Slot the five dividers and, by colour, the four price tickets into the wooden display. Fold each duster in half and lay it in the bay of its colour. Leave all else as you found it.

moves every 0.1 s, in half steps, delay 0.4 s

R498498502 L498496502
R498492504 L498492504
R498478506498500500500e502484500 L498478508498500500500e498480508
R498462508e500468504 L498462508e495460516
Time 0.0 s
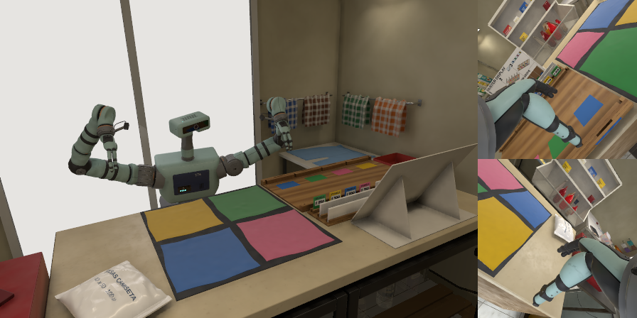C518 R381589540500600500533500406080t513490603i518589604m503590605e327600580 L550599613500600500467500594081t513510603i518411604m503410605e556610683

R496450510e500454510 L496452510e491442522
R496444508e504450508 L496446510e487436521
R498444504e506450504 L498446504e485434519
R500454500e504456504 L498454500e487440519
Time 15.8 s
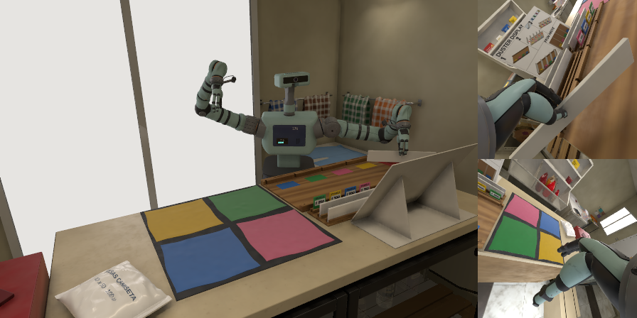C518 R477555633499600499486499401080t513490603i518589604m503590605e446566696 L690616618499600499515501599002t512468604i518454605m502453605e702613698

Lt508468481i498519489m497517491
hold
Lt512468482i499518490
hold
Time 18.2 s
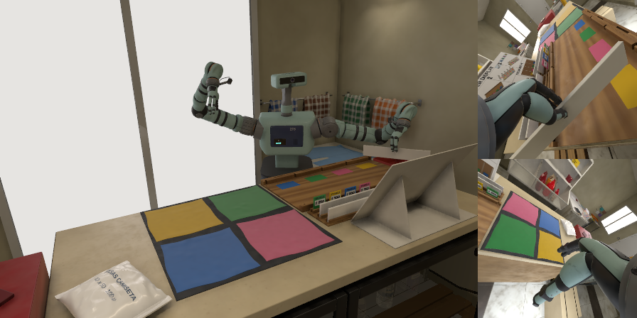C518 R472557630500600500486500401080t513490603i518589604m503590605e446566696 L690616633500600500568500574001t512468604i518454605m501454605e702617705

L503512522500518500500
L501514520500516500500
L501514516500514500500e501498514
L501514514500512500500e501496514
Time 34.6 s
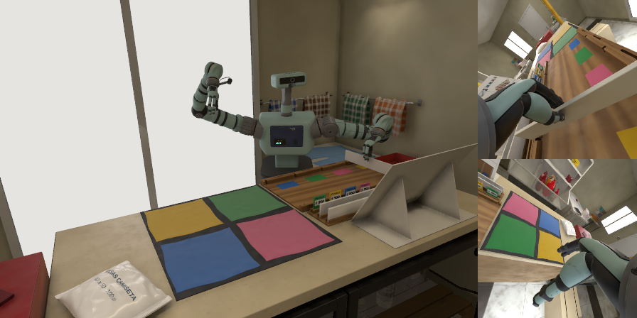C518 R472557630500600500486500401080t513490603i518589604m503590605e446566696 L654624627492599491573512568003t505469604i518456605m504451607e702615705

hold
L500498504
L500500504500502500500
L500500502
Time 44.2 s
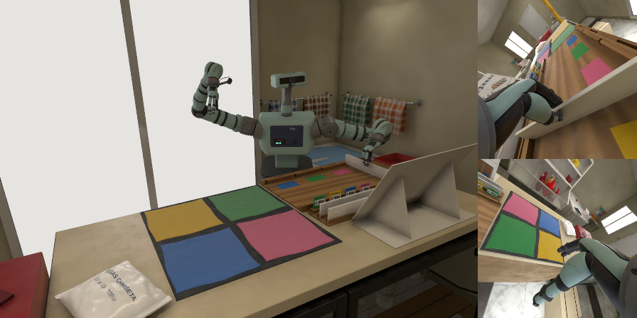C518 R472557630500600500486500401080t513490603i518589604m503590605e446566696 L654631627492599490572513568001t502467603i518456604m503451607e701620707

Lt506492499i499504499
hold
Li500505498
L500500504498498500500t506493498
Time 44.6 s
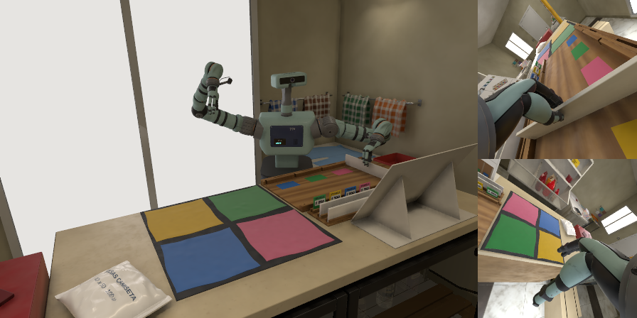C518 R472557630500600500486500401080t513490603i518589604m503590605e446565696 L654631627492599488573514567002t504468604i518456605m503451607e701620707

L498502504i500504498
L498502504498500498500
L500502504
L500502506
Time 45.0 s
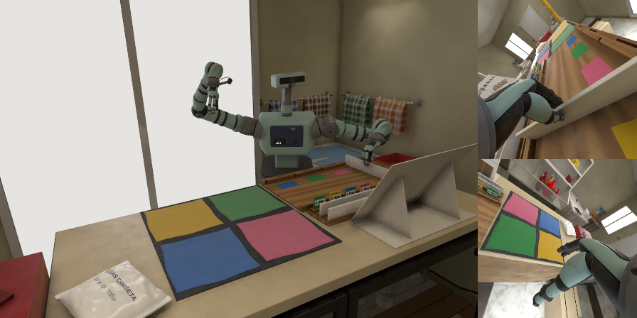C518 R472557630500600500486500401080t513490603i518589604m503590605e446565696 L654631627492599488573514567003t504469604i518456605m503451607e701620707

L500502506e496512500
hold
hold
hold
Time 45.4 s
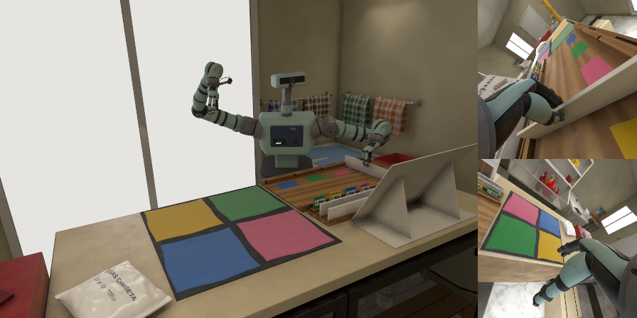C518 R472557630500600500486500401080t513490603i518589604m503590605e446565696 L654632627493599487573514567003t505469604i518456605m503451607e701622708

Lt503496499i499502499m500502499
Lt500501500i500501500m500501500
Li500499500m500499500
Lt500501500i500498500m500498500
Lt501502500i500497500m500497500
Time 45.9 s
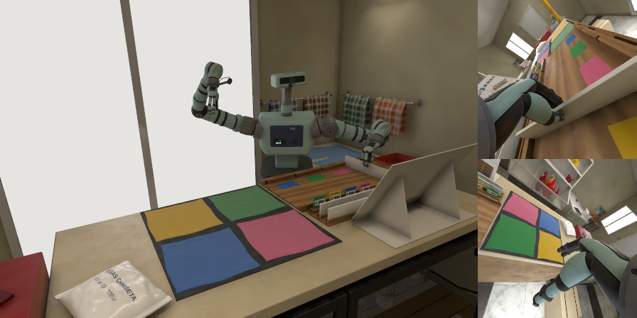C518 R472557630500600500486500401080t513490603i518589604m503590605e446565696 L654632627493599487573514567003t505469604i518456605m503451607e701623708

L500498502498500500500t501503500i500497500m500497500
Lt503508500i500491500m500493499
Lt505508500i500491500m500493498
Lt506506501i500492501m500495499
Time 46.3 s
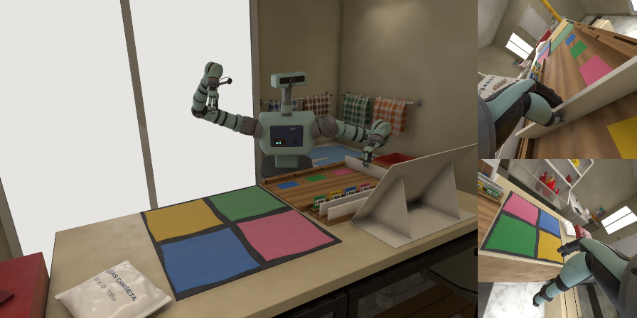C518 R472557630500600500486500401080t513490603i518589604m503590605e446565696 L654632627493599487573514567006t504470604i518454605m503450607e701623708

Lm500498499
Lt503501500
Lt502500500m500501500
hold
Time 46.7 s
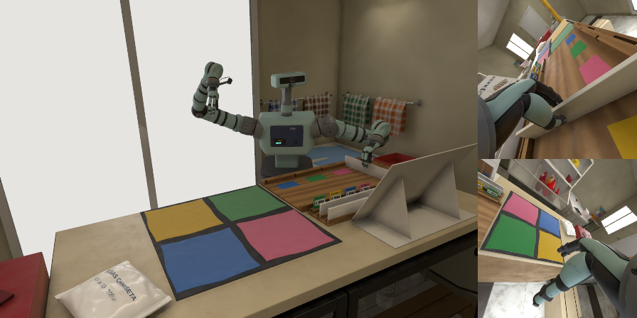C518 R472557630500600500486500401080t513490603i518589604m503590605e446565696 L654633627493599486573514567019t507476604i518447605m503444606e700624708

hold
L498484502
L498472502t500499500i499501500
L500468502
L500470502m500501500
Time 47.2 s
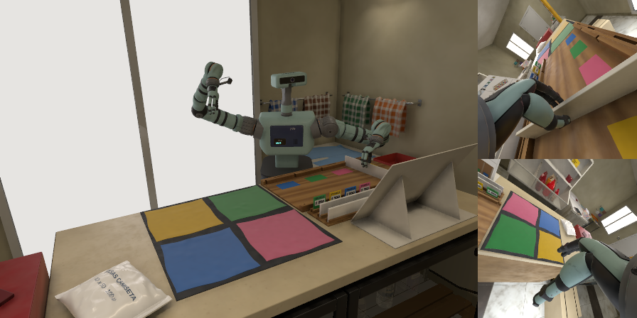C518 R472557630500600500486500401080t513490603i518589604m503590605e446565696 L654633627493599486573514567024t512479605i518443606m503442606e700624708

L500472502
L500476502
L500482502500498500500
L502486498
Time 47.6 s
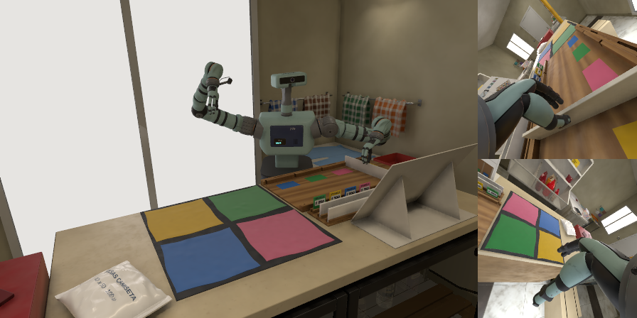C518 R472557630500600500486500401080t513490603i518589604m503590605e446565696 L654627627493599486573514567023t512479605i517443606m503443606e701620707

L502486494502494500500
L504486490504492500500
L507488486504488498500
L509488480504484498500
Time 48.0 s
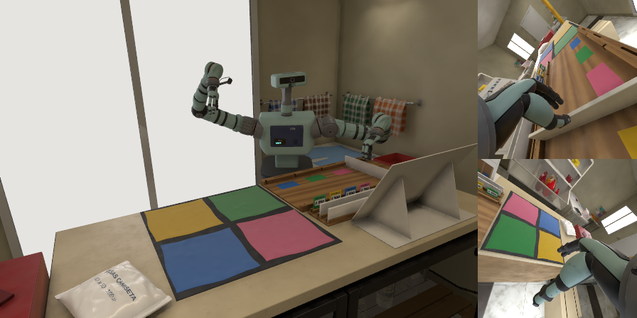C518 R472557630500600500486500401080t513490603i518589604m503590605e446565696 L654623627494599486572514568022t512478605i517444606m503443606e702617706

L513488475506478500500
L515488469506474500500
L518488463506472498500
L520490459506468496500
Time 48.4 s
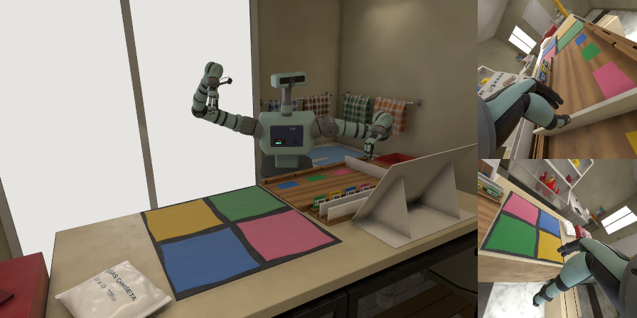C518 R472557630500600500486500401080t513490603i518589604m503590605e446565696 L656621624495599489567511574022t512478605i517444606m503443606e703613704

L520490455508466498500
L520490453508466498500
L520492453506466498500
L522494455504464498500
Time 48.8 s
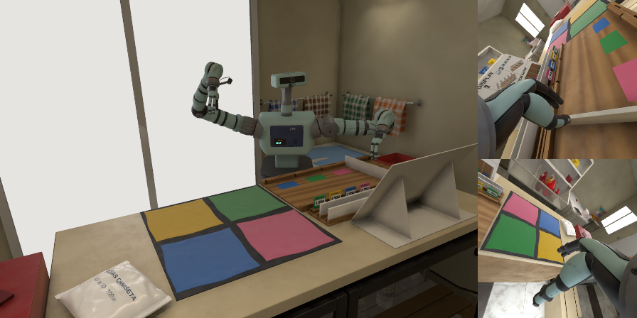C518 R472557630500600500486500401080t513490603i518589604m503590605e446565696 L660619616497600494551507586022t512478605i517444606m503443606e703604700

L522496459502468498500
L520498461500470498500
L518498461500472498500
L520498463498474498500
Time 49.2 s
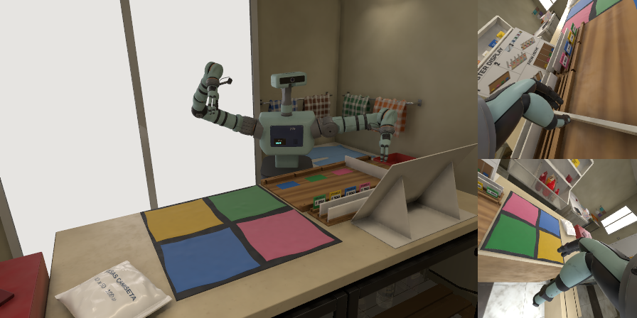C518 R472557630500600500486500401080t513490603i518589604m503590605e446565696 L665618605499600500526500596022t512478605i517444606m503443606e701591694

L520498465498474498500
L518500465500474500500
L516502467500476500500
L515504469498478498500
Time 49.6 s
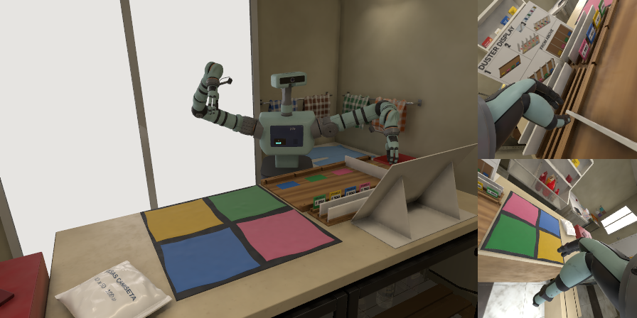C518 R472557630500600500486500401080t513490603i518589604m503590605e445565696 L669618596500600502504498600022t512478605i517444606m503443606e696575689

L515504469498480500500
L513504473498482500500
L513504475498482500500
L513502477498484498500
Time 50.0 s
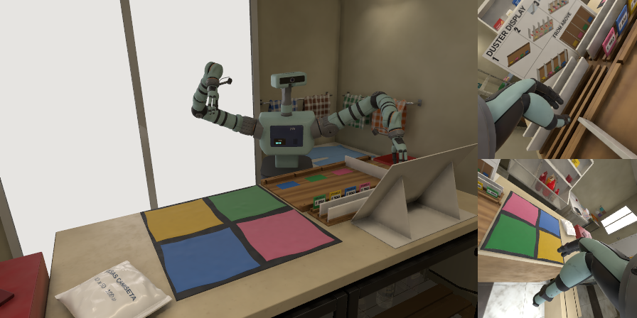C518 R472557630500600500486500401080t513490603i518589604m503590605e446565696 L673619588500600502485498599022t512478605i517444606m503443606e686562683

L511502478498486498500
L511502480498486500500e483506475
L511504482498486500500e489512477
L511504482498488500500e487510477
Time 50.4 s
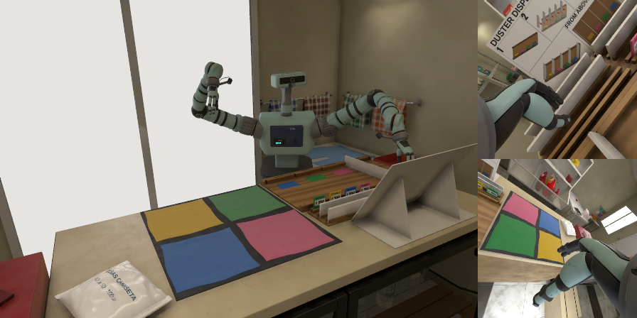C518 R472557630500600500486500401080t513490603i518589604m503590605e445565696 L677621581500600501472499596022t512478605i517444606m503443606e679558676

L509502484498488500500e487508477
L507502486500490500500e487508479
L504500492500494500500e491506486
L502498500
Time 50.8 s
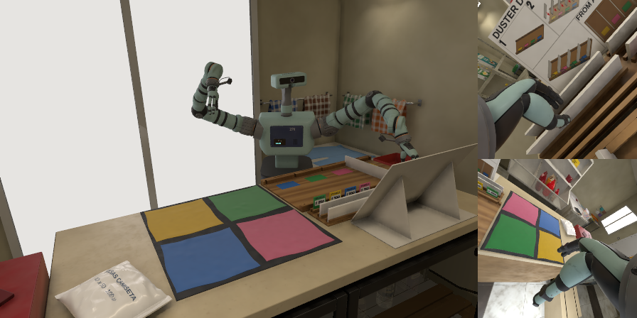C518 R472557630500600500486500401080t513490603i518589604m503590605e446566696 L679622576500600501462499592022t512478605i517444606m503443606e676559670

hold
hold
L500504502
L500510502
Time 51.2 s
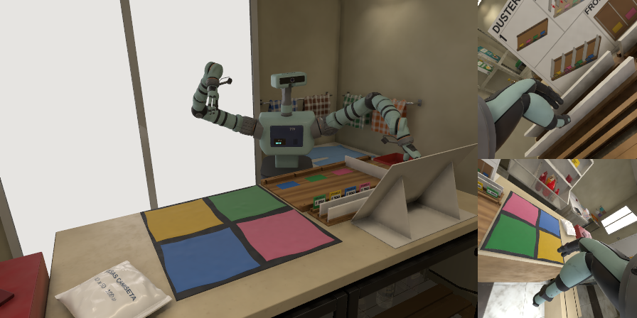C518 R472557630500600500486500401080t513490603i518589604m503590605e445565696 L680623573499600501456499590022t512478605i517444606m503443606e673560667

L498516504
L498522504
L500524502498500500500
L500522502
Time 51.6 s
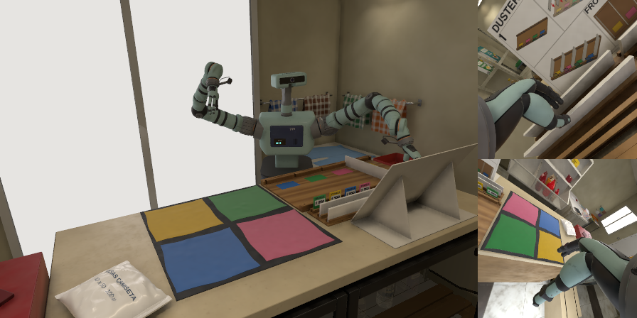C518 R472557631500600500486500401080t513490603i518589604m503590605e445565696 L681624573499600500456500590022t512478605i517444606m503443606e673560667

L500518504
L498514504
hold
hold
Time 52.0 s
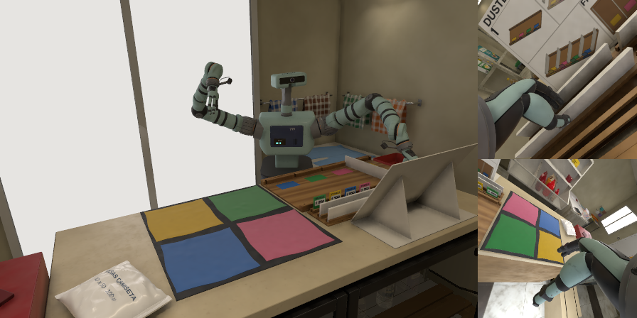C518 R472557630500600500486500401080t513490603i518589604m503590605e445565696 L680629573500600500456500590022t512478605i517444606m503443606e673561665

hold
Lt500495500i500506500m500506500
L502498502
Lt500495500i500507500m500506500
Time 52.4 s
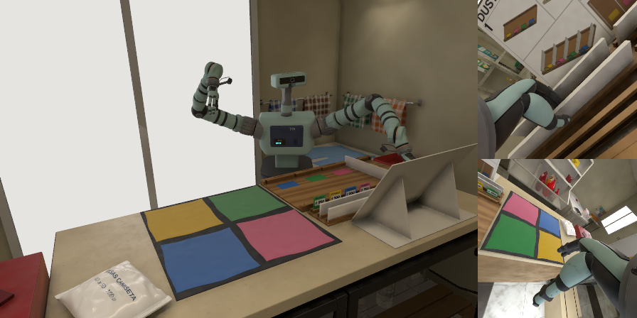C518 R472557630500600500486500401080t513490603i518589604m503590605e445565696 L680632573500600500456500590022t512478605i517444606m503443606e673562665

Lt500495500i500507500m500506500
Lt500495500i500507500m500506500
Lt500495500i500507499m500506499
Lt500499500i500504499m500502500
Lt501494498i500505498m501501499
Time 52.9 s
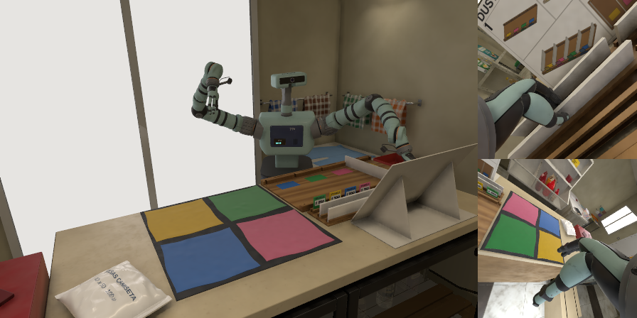C518 R472557630500600500486500401080t513490603i518589604m503590605e445565696 L680632573500600500456500590011t513473605i517450606m503450606e673562664

Lt501492497
Lt501491497i500506498m500503498
Lm500503499
Lt500493498
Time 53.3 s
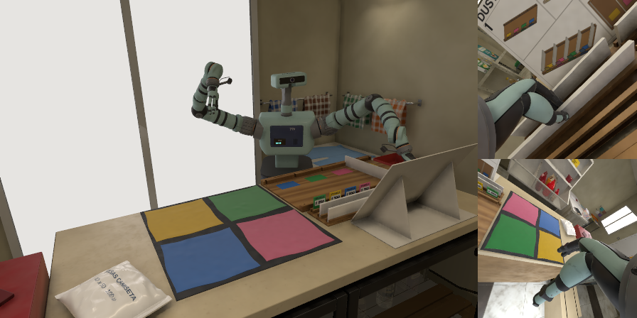C518 R472557630500600500486500401080t513490603i518589604m503590605e445565696 L680632573500600500456500590005t512472605i517455606m503454606e673562664

hold
hold
hold
hold
hold
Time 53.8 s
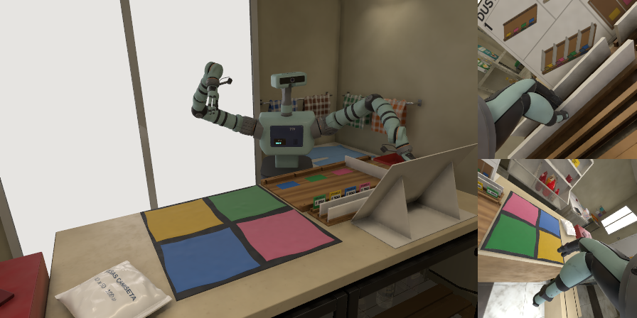C518 R472557630500600500486500401080t513490603i518589604m503590605e445565696 L680632573500600500456500590004t513471604i518455606m503454606e673562664

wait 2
L500488504500500498500
L500478504
L500472502
L500466504
L500462506
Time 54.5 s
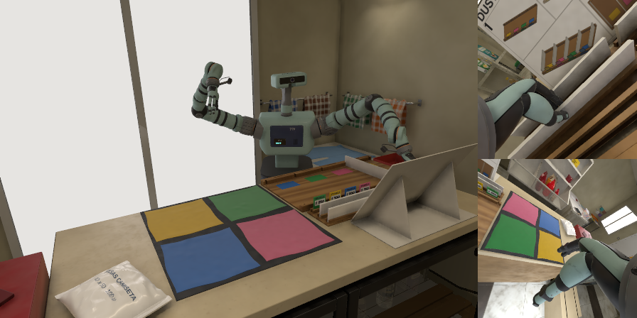C518 R472557630500600500486500401080t513490603i518589604m503590605e445565696 L681632573500600500456500590004t513471605i518455606m503454606e673562664

L500458506500502500500
L500456508
L498456510
L497462512t502492498
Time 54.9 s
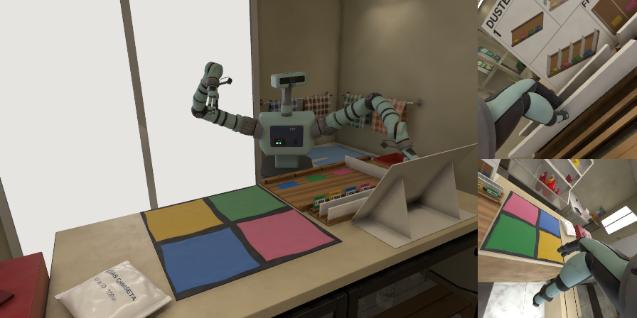C518 R472557630500600500486500401080t513490603i518589604m503590605e445565696 L681626573500600500456500590004t513471605i518455606m503454606e673561666

L497468514500502500500
L495472512
L498478510
L498486508
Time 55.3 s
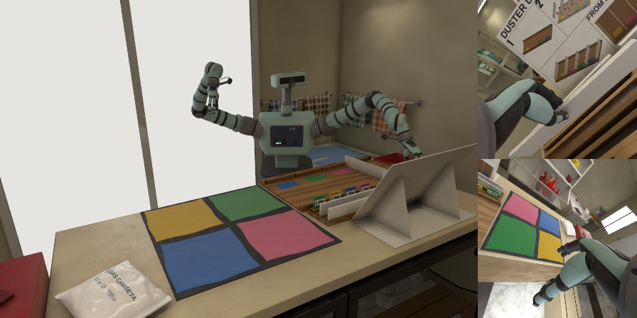C518 R472557630500600500486500401080t513490603i518589604m503590605e445565696 L681618575500600500457500590004t512471605i518455606m503454606e674559669

hold
hold
hold
L503496512500506500500
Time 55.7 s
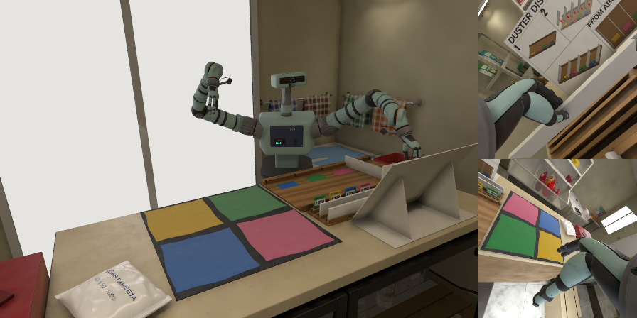C518 R472557630500600500486500401080t513490603i518589604m503590605e445565696 L680613577500600500458501591004t513471605i518455606m504454606e676558672

L503496522500510500500
L503494526500510500500
L505494526500512500500
L505496526500512500500
L503498526500512500500
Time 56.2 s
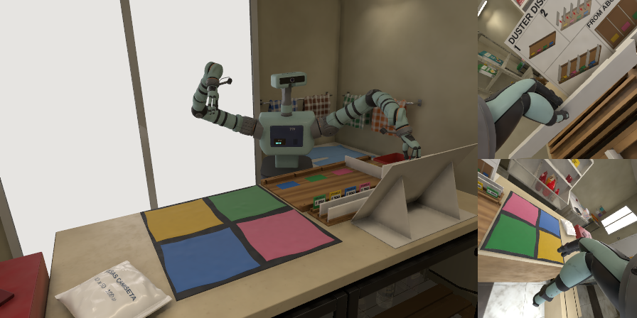C518 R472557630500600500486500401080t513490603i518589604m503590605e445565696 L680613577500600500459500591004t513471605i518455606m504454606e677558673

L503496528502514500500
L503496530502514500500
L504496534500516500500
L504494536500516500500
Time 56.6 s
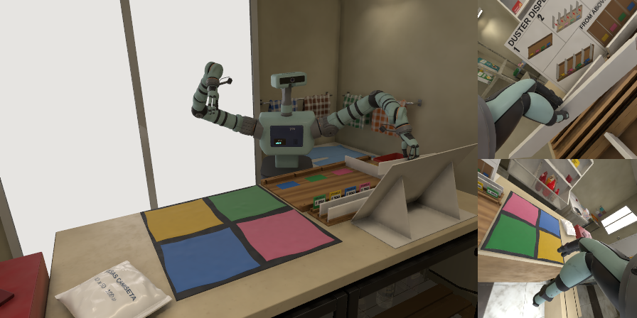C518 R472557631500600500486500401080t513490603i518589604m503590605e445565696 L681612583501600499467501595004t513471605i518455606m504454606e683560679

L504496536500518502500
L504496536500520500500
L506496538502520500500
L506496540502520500500
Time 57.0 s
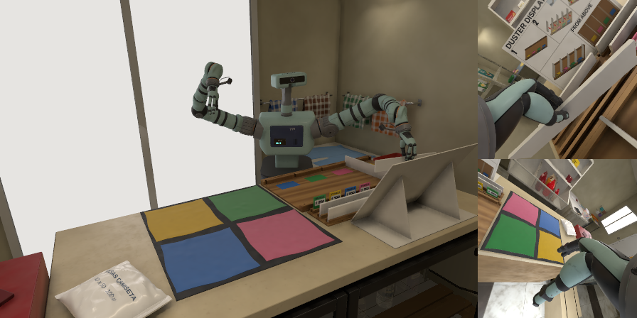C518 R472557630500600500486500401080t513490603i518589604m503590605e446565696 L682612589501600500478500598004t513471605i518455606m504454606e690566685

L504496542502522500500
L506496544502524500500
L506496546500524500500
L506496546500524500500
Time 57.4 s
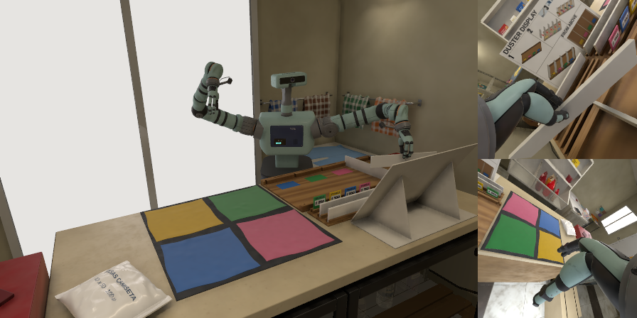C518 R472557630500600500486500401080t513490603i518589604m503590605e446565696 L683612596501600500493501600004t513471605i518455606m504454606e698580691

L508496544502526500500
L506498544502528500500
L506498544502528500500
L506496544502528500500
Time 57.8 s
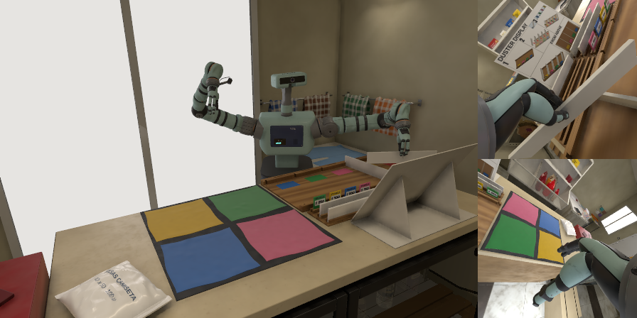C518 R472557630500600500486500401080t513490603i518589604m503590605e445565696 L685612605501600499510501599004t513471605i518455606m504454606e702594696

L506496544502528500500
L506496544502530500500
L508498544502532500500
L508498542502530500500
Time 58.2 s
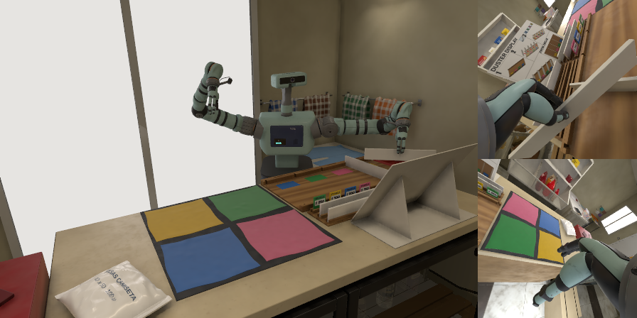C518 R472557630500600500486500401080t513490603i518589604m503590605e446565696 L686612615501600499530501595004t513471605i518455606m504454606e703603700

L506498542502530500500
L504500540502530500500
L504500536502528500500
L504500534502526500500
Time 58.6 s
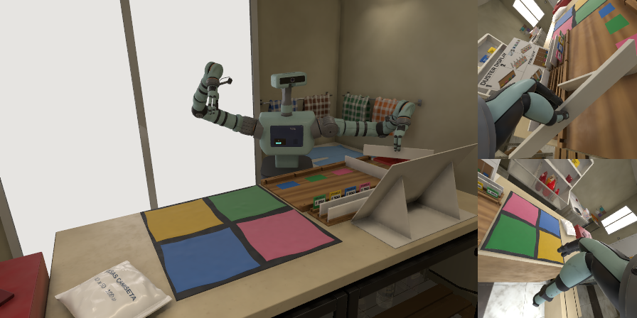C518 R472557630500600500486500401080t513490603i518589604m503590605e446565696 L688612624500600499551500586004t513471605i518455606m504454606e703608704

L504502532500524500500
L505502528500522500500
L503502524502518500500
L503502520502516500500
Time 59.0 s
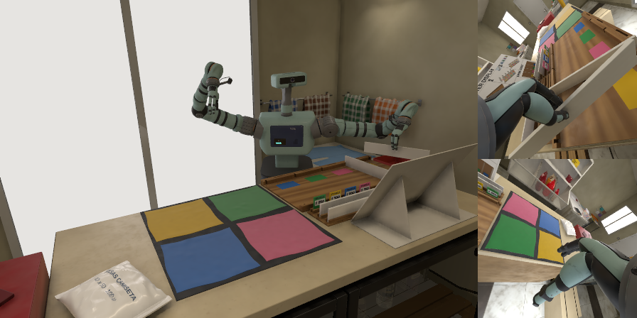C518 R472557630500600500486500401080t513490603i518589604m503590605e446565696 L689613632500600499569500572004t513471605i518455606m504454606e703610707

L503502518500514500500
L501502514500512500500
L499504512500510500500
L501506512500508500500
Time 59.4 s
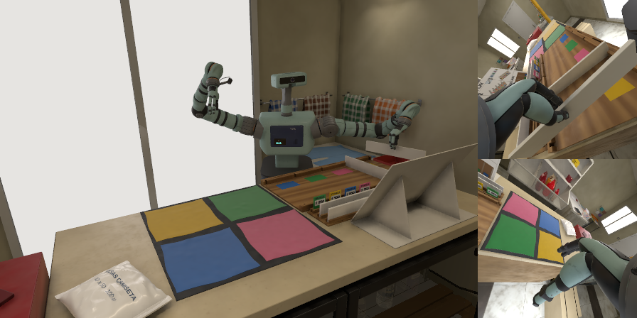C518 R472557630500600500486500401080t513490603i518589604m503590605e446565696 L691615638500600499580500560004t513471605i518455606m504454606e703611710

L502510510502508500500
L500516508500506500500
L500520506500506500500
L500522506500506500500
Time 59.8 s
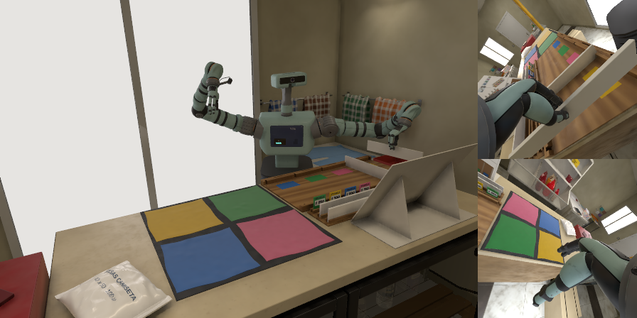C518 R472557630500600500486500401080t513490603i518589604m503590605e446565696 L691616641500600499585500552004t513471605i518455606m504454606e703611711

L500522506
L500520506498502500500
L500510504
hold
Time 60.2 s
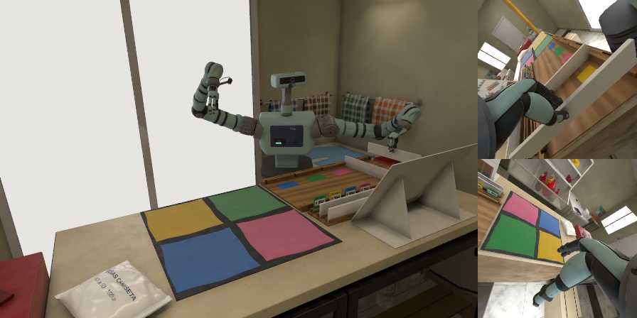C518 R472557630500600500486500401080t513490603i518589604m503590605e446565696 L692620643500600500588500547004t513471605i518455606m504454606e703613712

hold
hold
L498498504
L498500504502502500500
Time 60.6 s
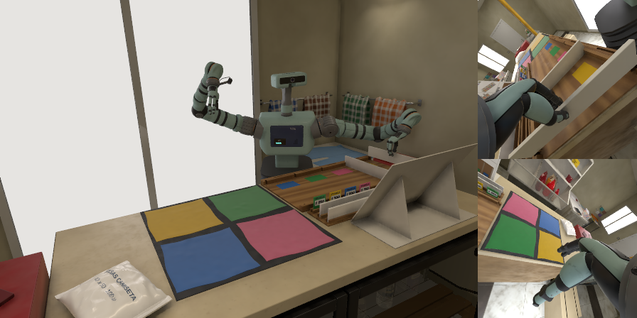C518 R472557630500600500486500401080t513490603i518589604m503590605e446565696 L692625643500600499589501545004t513471605i518455606m504454606e702617713

hold
L500500502
L500502502500500502500
L498500502
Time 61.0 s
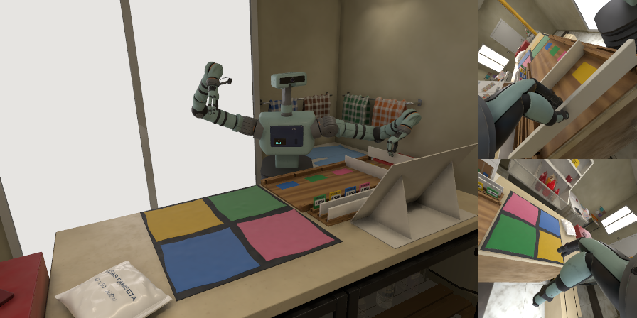C518 R472557630500600500486500401080t513490603i518589604m503590605e446565696 L692625643500600499589501545004t513471605i518455606m504454606e702617713

hold
L498498504
hold
hold
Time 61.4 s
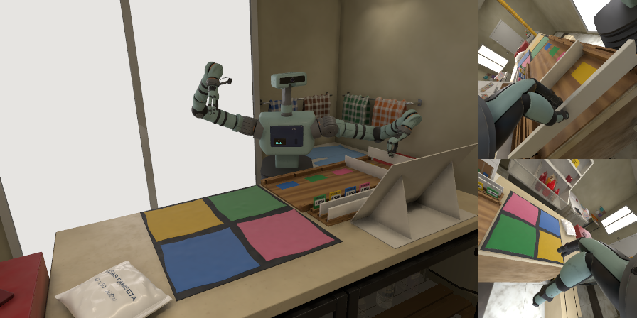C518 R472557630500600500486500401080t513490603i518589604m503590605e446565696 L692626643499600500589501545004t513471605i518455606m504454606e702617713

hold
L500496502
L502498502500500498500
hold
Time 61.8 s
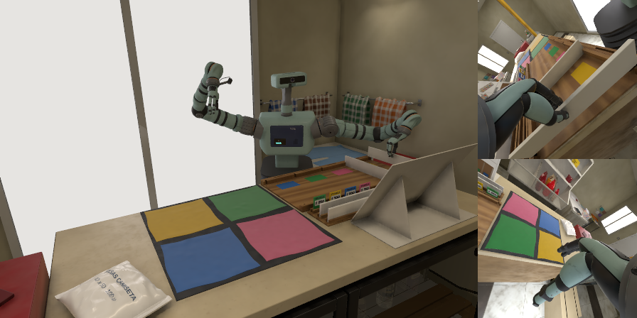C518 R472557630500600500486500401080t513490603i518589604m503590605e446565696 L692626643499600500589501545004t513471605i518455606m504454606e702617713

hold
L498498502
hold
L498500502
L500502502
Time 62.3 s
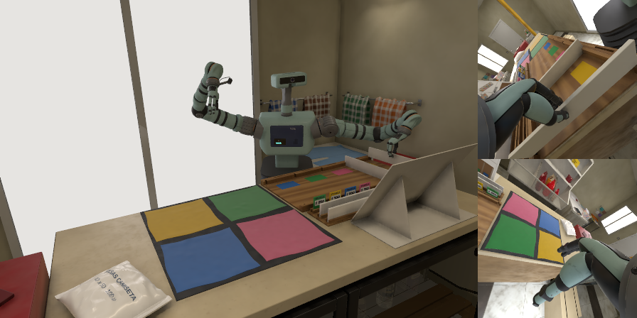C518 R472557630500600500486500401080t513490603i518589604m503590605e446565696 L692627643499600500589501545004t513471605i518455606m504454606e702617713

hold
hold
L500498502
L500496502
